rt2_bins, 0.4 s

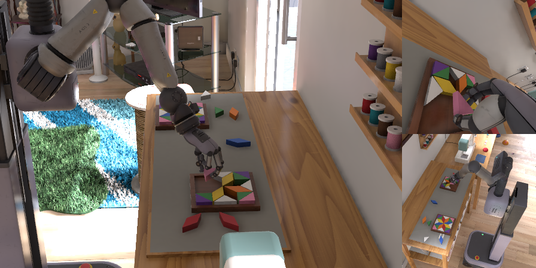R 483 -275 70, 0 0 -100, 78 -63 0, 25, tips 13 19 104, 20 57 105, 5 56 105, -8 35 51. Base. Camera 407 -1634 839, 4 90 -44, 100 -5 -1

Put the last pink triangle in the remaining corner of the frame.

0 128 128 128 128 128 128 197 128 128 128 128 128 128 128 128 128 128 128 128 128 128 128
